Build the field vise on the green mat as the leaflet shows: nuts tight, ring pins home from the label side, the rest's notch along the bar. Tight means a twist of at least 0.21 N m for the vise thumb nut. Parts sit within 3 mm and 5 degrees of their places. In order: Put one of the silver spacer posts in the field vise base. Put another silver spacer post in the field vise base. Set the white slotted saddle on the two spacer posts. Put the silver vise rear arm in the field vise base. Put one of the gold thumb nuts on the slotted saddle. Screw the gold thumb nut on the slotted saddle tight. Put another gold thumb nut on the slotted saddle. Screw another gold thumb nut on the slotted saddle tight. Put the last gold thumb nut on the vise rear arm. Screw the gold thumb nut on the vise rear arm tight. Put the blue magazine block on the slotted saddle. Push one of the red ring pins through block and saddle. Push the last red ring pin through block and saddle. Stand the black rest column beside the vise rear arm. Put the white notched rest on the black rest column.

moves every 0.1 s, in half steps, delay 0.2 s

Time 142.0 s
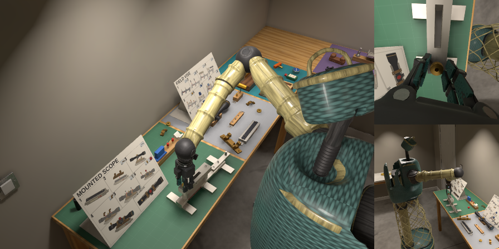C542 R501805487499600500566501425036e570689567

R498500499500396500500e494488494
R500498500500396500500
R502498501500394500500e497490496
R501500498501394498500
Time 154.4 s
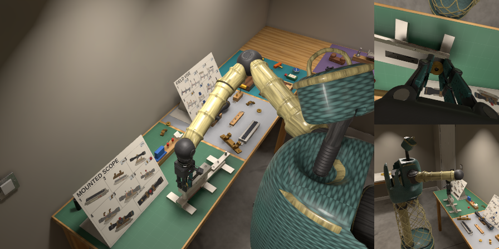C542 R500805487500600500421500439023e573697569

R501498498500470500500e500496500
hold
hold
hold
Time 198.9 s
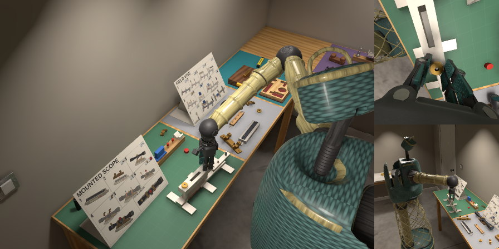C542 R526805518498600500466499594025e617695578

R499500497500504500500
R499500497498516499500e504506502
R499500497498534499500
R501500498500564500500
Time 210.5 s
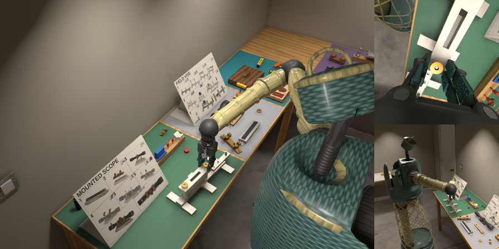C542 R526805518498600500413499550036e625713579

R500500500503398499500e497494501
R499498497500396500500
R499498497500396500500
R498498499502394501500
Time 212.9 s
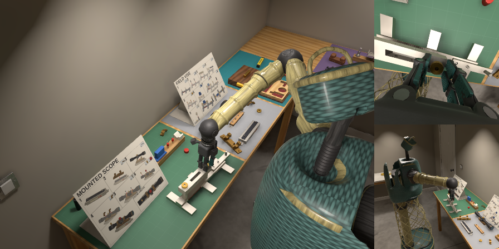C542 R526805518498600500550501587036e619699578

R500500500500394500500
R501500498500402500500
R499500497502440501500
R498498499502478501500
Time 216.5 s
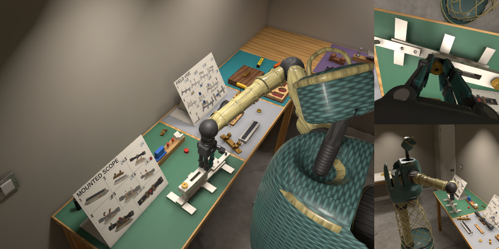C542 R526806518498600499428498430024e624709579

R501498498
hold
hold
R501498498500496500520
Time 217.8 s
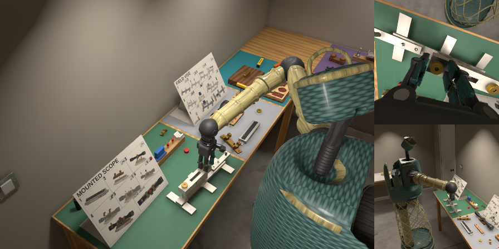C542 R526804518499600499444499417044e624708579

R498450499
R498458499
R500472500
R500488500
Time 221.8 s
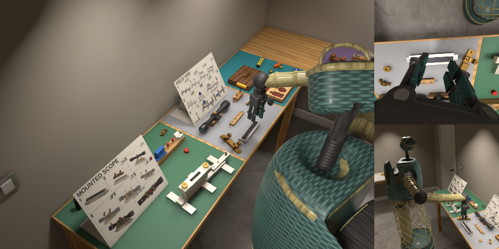C542 R599799607499600499419499441047e702706554

R532518597e475510514
R533516595e471514516
R535516596
R533518595501498498500
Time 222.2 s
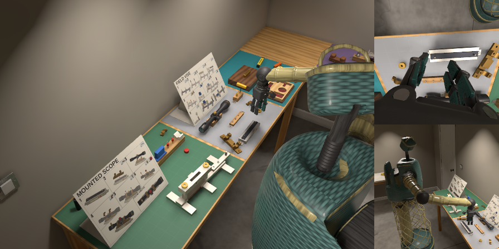C542 R605803626499600499419499441047e698707556

R533520595
R530520591
R530522584
R521524561
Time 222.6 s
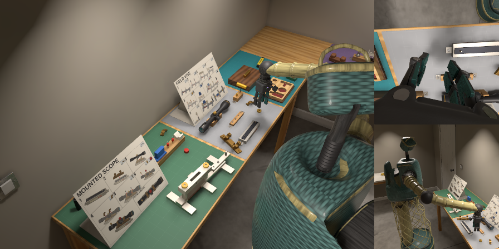C542 R613807647500600499419499441047e689709560

R511528535
R501526514
R499522502
R496514498
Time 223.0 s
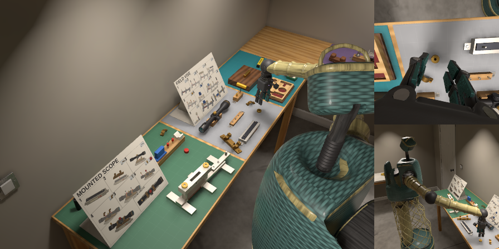C542 R617813659500600499419499441047e680713564

R497510496
R499506497
hold
hold
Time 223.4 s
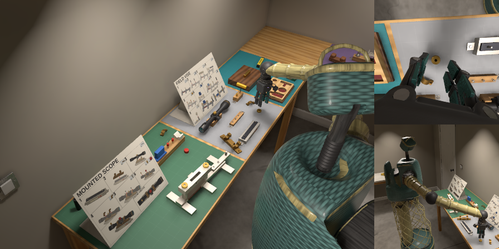C542 R617816659500600500419500441047e679715564

hold
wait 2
R497516501
R496536503
R495550504
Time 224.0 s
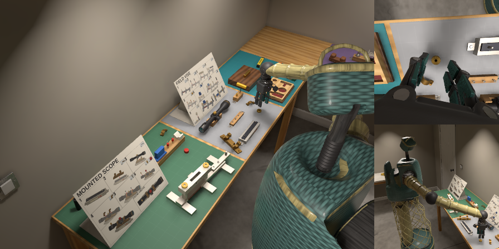C542 R617816659500600500419500441047e679715564

R495552504
R497546501
R496534498
R499524497
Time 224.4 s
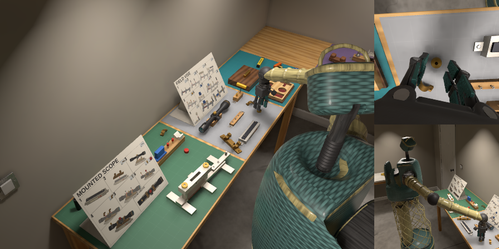C542 R617827660500600499419500441047e673721565

R499518497
R501512498
R498506499
hold
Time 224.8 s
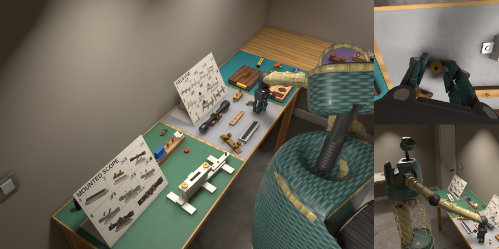C542 R617832660500600500419500441047e672723565

R498498499
hold
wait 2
R498500499500500500460
R498500499500500500460
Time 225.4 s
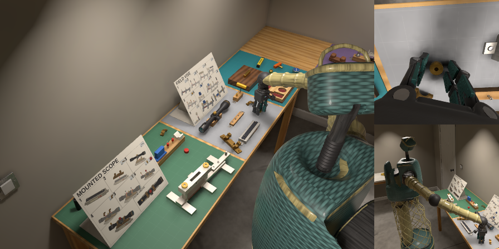C542 R617833660500600500419500441047e671724565

R499498497501500498460
R501498498501500498471
hold
hold
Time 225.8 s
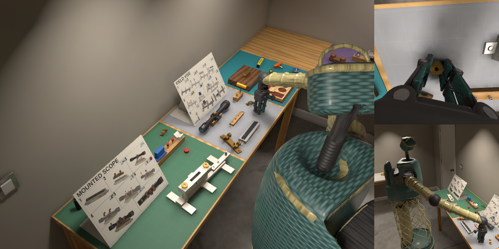C542 R616833660500600500420500441026e671724566

R498486499
R498462499
R497434494500496500500e527472496
R492410485500490500500e541462490
R480408466500476500500
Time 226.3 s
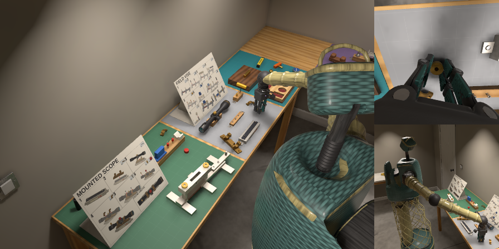C542 R616830660500600500419501441026e672722565

R465422443497456501500
R451448422497440501500
R444474411497432501500
R443490403497426501500
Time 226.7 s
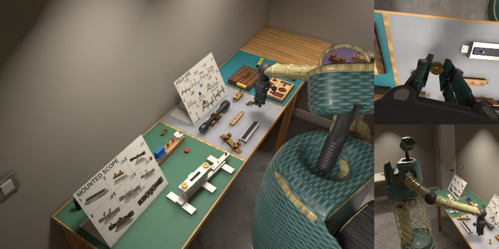C542 R612813653500600501432501427026e682713563

R441494403497424501500
R443496403497424501500
R443496403497424501500
R441496403498424499500e503500499
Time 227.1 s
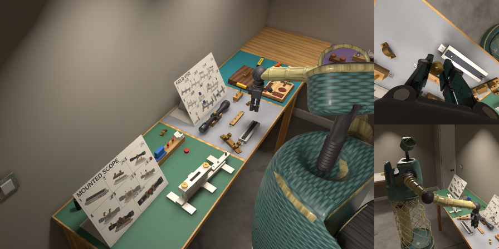C542 R601809634500600501478501402026e688710561

R439496402498424499500e496502503
R439496402497424501500e492500502
R441496403497424501500e486496506
R444496402497424501500e480498507
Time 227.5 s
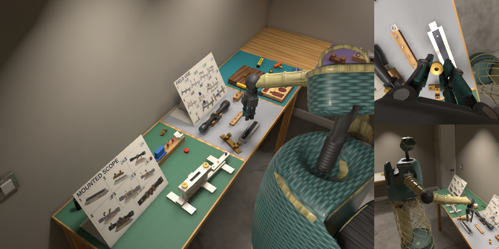C542 R588808613500600501534501406026e689709560

R443494403497424501500e479500509
R443496403498426499500
R441496403498426499500
R442496405499426502500
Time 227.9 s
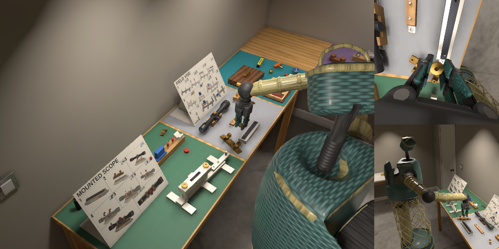C542 R576808593500600500580501439026e686708562

R442496405497426501500
R445494404497426501500e451496515
R442494405499426502500e447498515
R442496405499426502500e442500514
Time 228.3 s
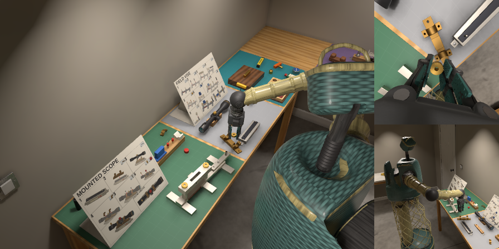C542 R564807572500600500600500491026e677707565

R443496403500426500500e435498515
R445498407500428500500e432500513
R450504416500434500500
R464516440498452499500
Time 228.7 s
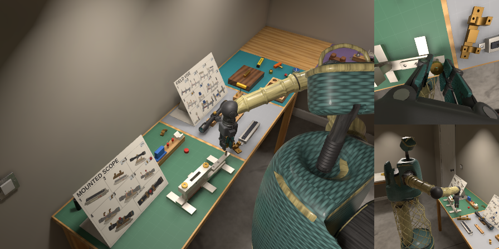C542 R550806549499600500586500552026e660706569

R483524473497478501500
R497532494
R501530498
R500520500
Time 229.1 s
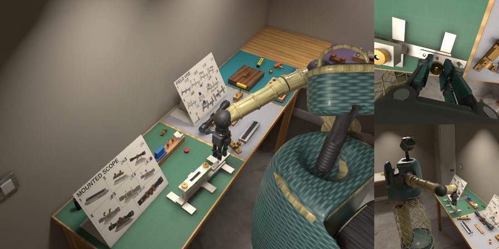C542 R544809538500600500568500574026e652707570

R498512499
R500506500
R500504500
hold
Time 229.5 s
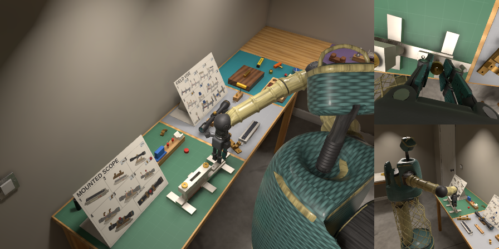C542 R544815538499600499568501574026e651710570

hold
R501500498
hold
hold
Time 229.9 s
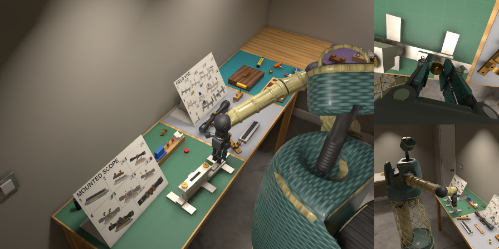C542 R544815539499600499568501573026e651710570

hold
hold
hold
R497502501
R496504503
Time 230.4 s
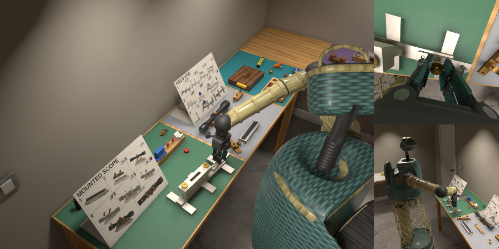C542 R544815538499600499568501573026e651710570

R496508503
R496508503503500499500
R497508501
R498506499
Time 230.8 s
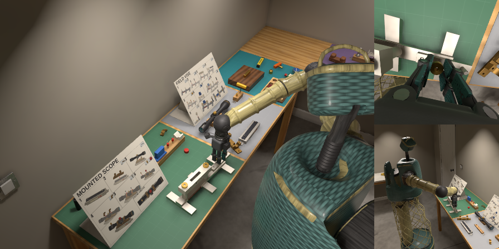C542 R543817539500600500568501573026e650711570

R500508500
R500508500
R500508500e504510500
R500508500
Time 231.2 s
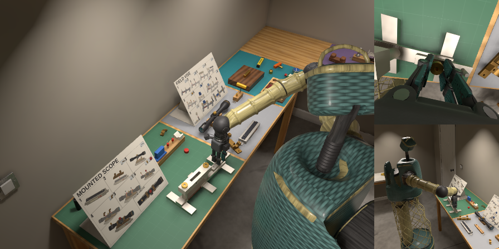C542 R543818539500600500568500573026e649711570

R500508500
R500508500
R500500500
hold
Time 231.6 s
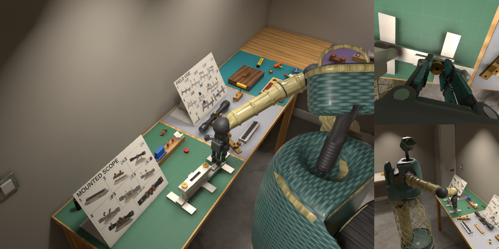C542 R543820539499600500568501573026e649713570

hold
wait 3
R500500500500502500500
R500500500500516500500
R500502500500534500500
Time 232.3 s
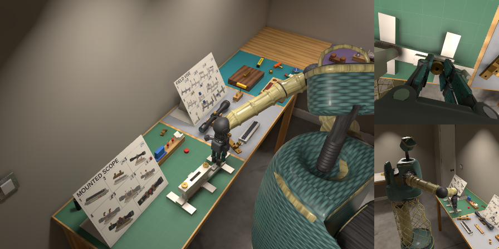C542 R543820539499600500568500573025e649713570

R500502500500564500500
R500502500500592500500e505518498
R500502500500604500500
R500502500500606500500e508524498
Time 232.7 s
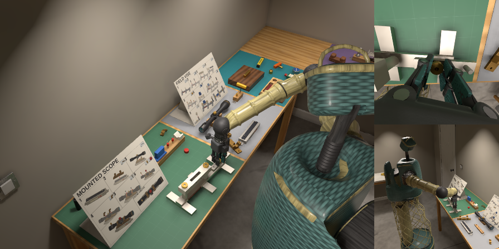C542 R543820539499600500585501553025e650713570

R500502500500608500500
R500502500500608500500
R500502500500606500500e508520498
R500502500500606500500
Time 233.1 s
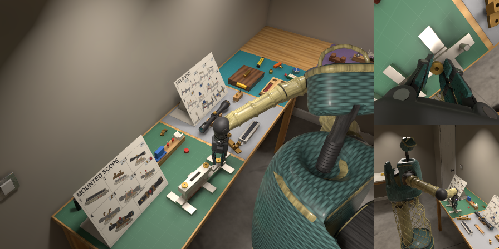C542 R543820539499600500597500478025e651718570

R502502501500606500500
R502502501500606500500e506520497
R502502501500606500500
R503502499502608501500e509524496
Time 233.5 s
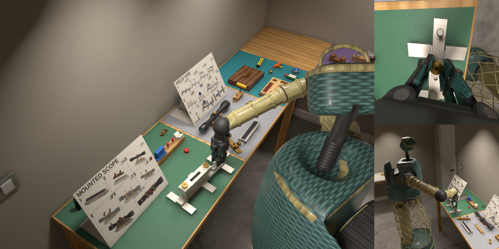C542 R543820539499600500553500415025e653721569

R503500499500608500500
R503500499500606500500
R503500499501606498500e506520497
R501500498500606500500
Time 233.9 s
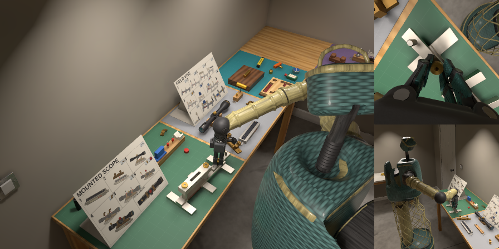C542 R543820539499600499476499403025e655725569

R501500498500606500500
R501500498501606498500e506520497
R501500498501606498500
R501500498500608500500
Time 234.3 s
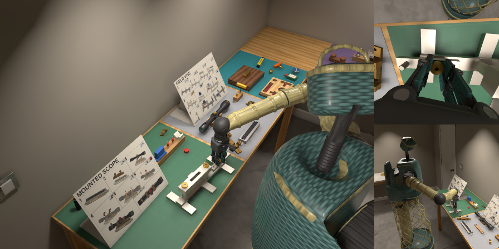C542 R543820539499600500410499457025e656730568

R501500498500606500500e507522495
R501500498501606498500
R501500498500606500500
R500500500500598500500e506522494
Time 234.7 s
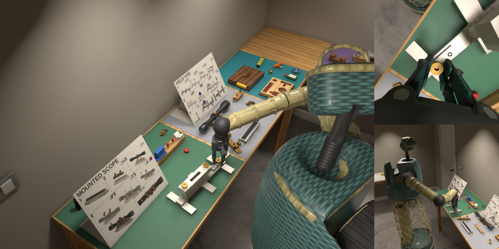C542 R543820539499600500406500534025e658734567

R500500500501562498500
hold
R500500500500504500500
hold
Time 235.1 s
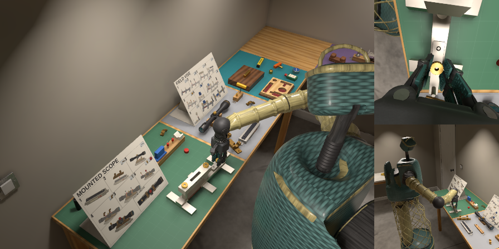C542 R543820539499600500439500579025e659737566

hold
R500500500501496498511
R500500500501492498500
R500502500500482500500
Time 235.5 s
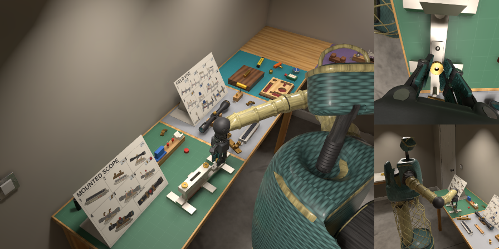C542 R543820539499600500440500580025e659737566

R500502500500466500500
R501500498500436500500
R498498499500408500500e495484504
R498500499500396500500
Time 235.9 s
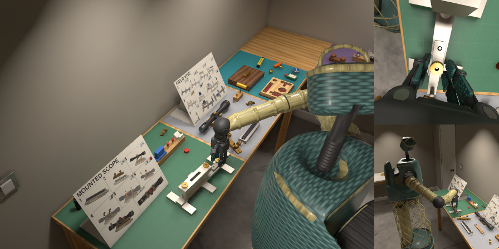C542 R543821540500600500429500570037e658736566

R498500499500396500500e494486503
R499498497500396500500
R499500497498396499500
R500498500498394499500e494482503
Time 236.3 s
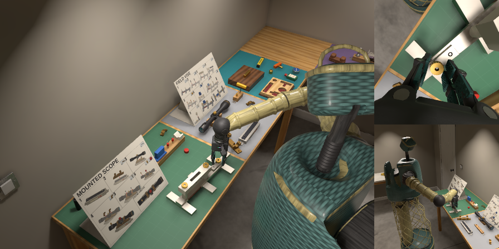C542 R543821540499600500400499505037e657733567

R500498500500394500500
R500500500500396500500
R498500499500396500500e494484503
R498500499500394500500
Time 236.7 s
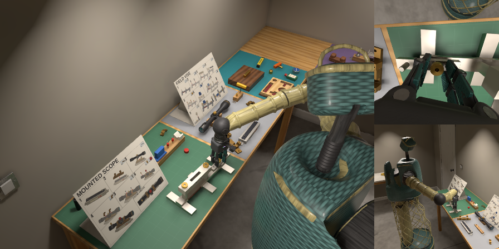C542 R543821539500600500426500433037e656728568

R499498497500394500500e492484502
R499498497500396500500
R500498500500396500500e492482502
R500500500500394500500
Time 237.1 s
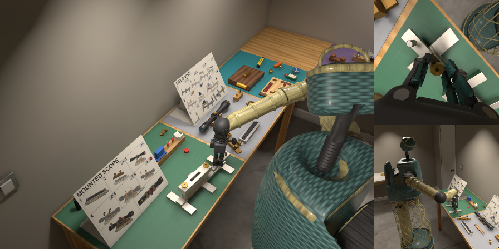C542 R543821539499600500495500400037e654724569

R498500499498394499500e492484502
R498498499499396497500
R500500500501396498500e492484502
R500500500500396500500
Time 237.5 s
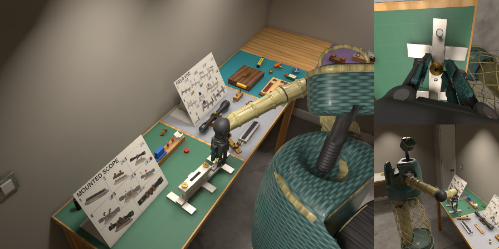C542 R543821539499600500568500426037e652720569

R501500498500396500500e495484502
R498498499500394500500
R499498497500394500500e495484502
R498498499500396500500
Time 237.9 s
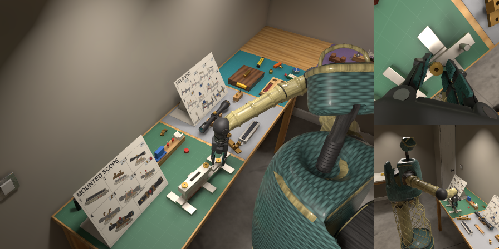C542 R543821539500600500600500495037e651717570

R500500500500396500500e493486501
R500498500500394500500
R501502498499394497500e490486501
R498500499500396500500
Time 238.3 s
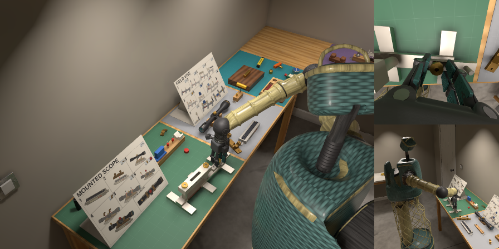C542 R543821540499600500574501568037e649713570

R498498499500404500500e492486502
R501498498500438500500
hold
hold
